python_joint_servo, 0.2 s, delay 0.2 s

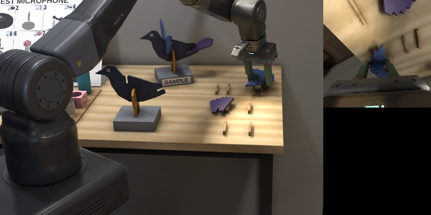R joints -3 71 45 0 48 -4, 816 -29 42, 27 1 -96, -10 99 -1, 47. Torso joints 479. Base. Camera -458 -811 633, 67 62 -41, 66 -75 -6
arm.servo_j([-0.047, 1.245, 0.788, 0.003, 0.833, -0.061])
arm.gripper.move(0.047)
torso.move(0.479)
base.move(0.000, 0.000, 0.000)

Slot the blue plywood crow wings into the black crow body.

arm.servo_j([-0.002, 1.068, 0.959, 0.279, 0.966, -0.206])
arm.gripper.move(0.034)
